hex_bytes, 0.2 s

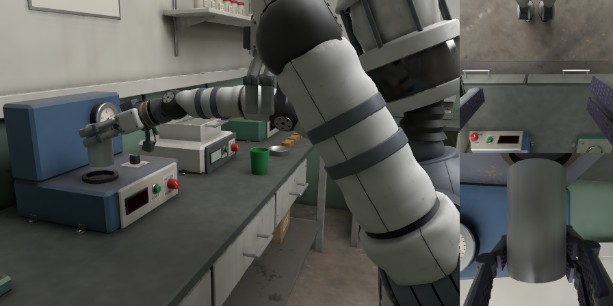R -338 198 986, -91 34 23, -25 -1 -97, 59. L 70 95 682, 0 100 0, -38 0 -93, 120. Camera 418, 0 25 97, 100 1 0

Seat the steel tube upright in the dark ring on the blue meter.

84381F8468078087FB97E800801800800800800000
